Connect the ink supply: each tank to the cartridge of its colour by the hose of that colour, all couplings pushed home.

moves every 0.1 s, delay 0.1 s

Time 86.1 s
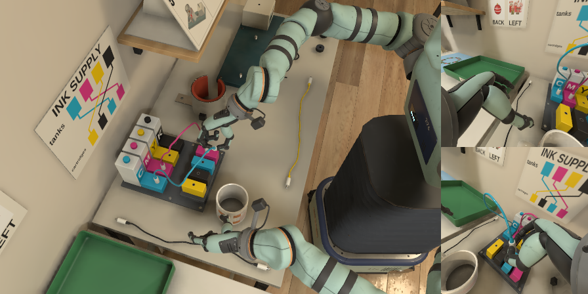C560 R495694360497592461401501510002t515528590i515549591m506537554e562658438 L493701318465565567588500547048t513502604i512420604m505463562e594667262

R484543503503497501500t501508497m500501499 L493504506505502503500
R487536512501498501500t501508496i501492496 L495504506503501502500
R490527516501499501500 L497503505502501501500
R494518514t501506497i501494497m500500499 L499502504501500501500
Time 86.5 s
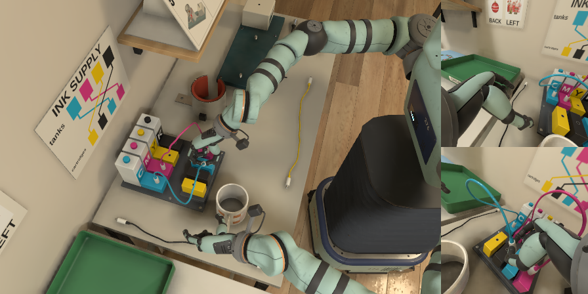C560 R489710363498593464400501506002t514529591i515549592m506538553e561669436 L490703320465561571590500544048t513502604i512420604m505463562e592670263

R498511510t501504498i501496498 L501501502501499501500
R500505506t500503499i501497499m500500501 L501500501
L501499501
Rm500499502
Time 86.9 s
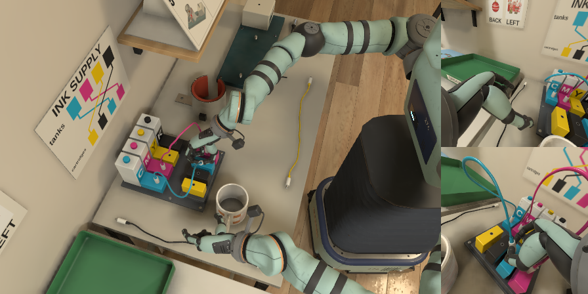C560 R488714365498593464400500506002t515529591i516549592m506538554e561671438 L490703320464560572589500545048t513502604i512420604m505463562e592671263

Rm500499502
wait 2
Rm500500501
hold
R501498502 L502498502
hold
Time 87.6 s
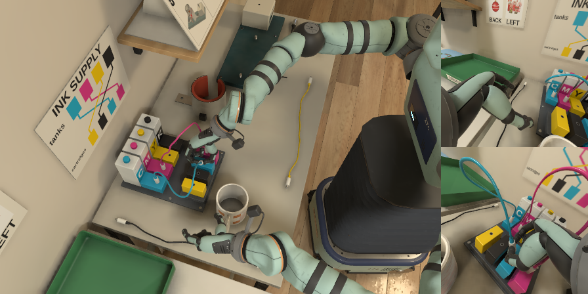C560 R488714366498593464400500506002t514529591i516549592m506537556e561671438 L490703320464560572589500545048t513502604i512420604m505463562e592671263

L502498501
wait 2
R502498500
R503498499
R502500501
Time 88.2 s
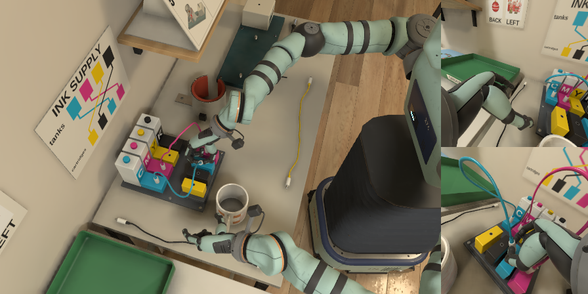C560 R488714365498593464400500506002t514529591i516549592m506537556e561671437 L490703320464560572589500545048t513502604i512420604m505463562e592671263

R502502503
R502502503
R501502503
R501501503
